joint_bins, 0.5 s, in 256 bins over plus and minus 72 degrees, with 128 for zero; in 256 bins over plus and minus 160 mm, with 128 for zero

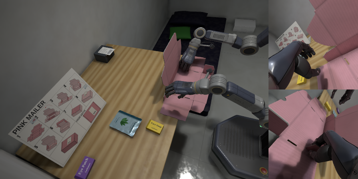R joints 16 38 -22 64 50 -82 -83, 568 -118 802, 21 1 -98, 9 100 2, 0, tips 16 41 123, 21 53 126, 5 51 124, -12 48 121, -27 47 109. L joints -11 16 13 102 -1 -60 -3, 576 194 899, 36 0 -93, -93 0 -36, 46, tips 15 -16 124, 21 -77 125, 4 -77 125, -12 -78 121, -27 -80 109. Torso joints 564. Base. Camera 474 750 1613, 34 -56 -76, -91 -38 -14

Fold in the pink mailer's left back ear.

128 128 128 128 128 128 128 0 128 128 128 128 128 128 128 128 128 128 128 128 128 128 128 131 126 131 121 129 138 127 121 128 128 128 128 128 128 128 128 128 128 128 128 128 128 128 128 128 128 128
